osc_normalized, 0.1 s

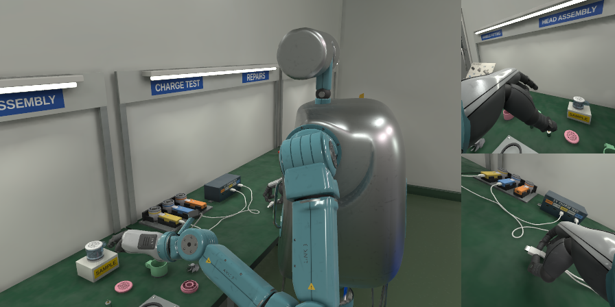R 291 -497 23, 9 33 -94, 97 -25 0, 4, tips 18 33 106, 18 60 108, 7 45 63. L 469 277 207, 65 -44 -62, -74 -55 -39, 57, tips 15 3 125, 15 -96 125, 7 -44 74. Base. Camera -34 907 656, 34 -90 -26, -94 -34 -2

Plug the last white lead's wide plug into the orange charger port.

[0.047, -0.005, 0.028, 0.000, 0.001, -0.102, 1.00, 0.000, 0.000, 0.000, 0.000, 0.000, 0.000, 0.000, 0.000, 0.007, 0.000, 0.000, 0.000, 0.000, 0.000, 0.000, -0.19, 0.000, 0.000, 0.000, 0.000, 0.000, 0.000, 0.000, 0.000, 0.000, 0.000, 0.000, 0.000]
